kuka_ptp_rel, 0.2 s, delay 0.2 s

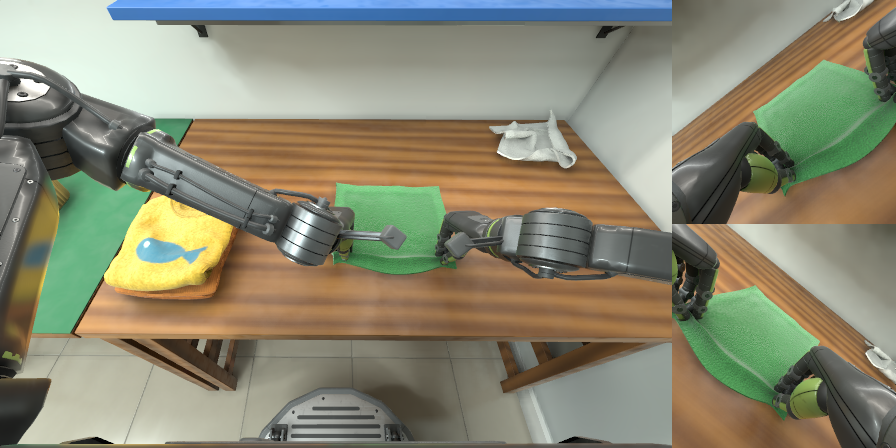R joints 87 71 -105 136 -138 58 -106, 393 -208 18, 0 10 -99, 99 14 1, 0, tips 15 37 126, 20 53 126, 4 53 125, -13 47 122, -27 49 110. L joints 101 17 -116 122 45 -69 114, 403 -19 18, 0 -11 -99, -99 14 -1, 0, tips 15 -38 126, 21 -54 127, 4 -52 125, -13 -47 121, -28 -49 109. Torso joints 305. Base. Head 0 52. Camera 96 -1 487, 62 0 -78, 0 -100 0

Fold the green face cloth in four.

R: PTP_REL {A1 0.36, A2 -0.02, A3 0.21, A4 -0.06, A5 0.65, A6 0.14, A7 -0.32}
R: GRIP(0.0)
L: PTP_REL {A1 0.12, A2 0.02, A3 0.10, A4 -0.05, A5 0.20, A6 0.04, A7 -0.14}
